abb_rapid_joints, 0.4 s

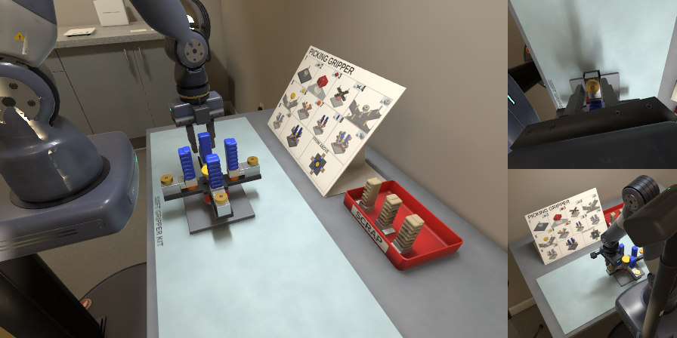R joints -17 30 122 0 27 99, 335 85 126, 0 0 -100, 99 15 0, 33. Torso joints 538. Base. Camera 293 -478 466, 23 76 -61, 95 -31 -3
MoveAbsJ [-17.2,30.4,122.2,-0.2,27.2,98.8], vmax, fine, tool0;
g_MoveTo 33.3;
Set_torso [537.5];
Set_base [0.0,0.0,0.0];

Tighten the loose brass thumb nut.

MoveAbsJ [-17.0,20.3,121.1,0.2,38.1,97.2], vmax, fine, tool0;
